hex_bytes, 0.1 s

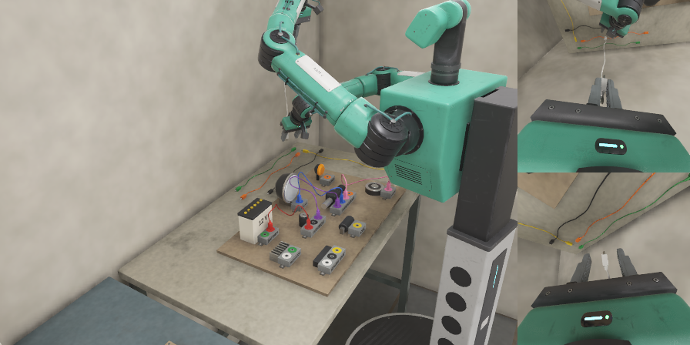R 87 703 1671, -24 80 54, -92 0 -40, 50. L 101 324 1665, -16 97 20, -78 0 -63, 11. Base. Camera 1740, -3 46 89, 100 6 0

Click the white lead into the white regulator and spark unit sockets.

7BF8068308008008008C07FF7FA801800800800FFF800800800
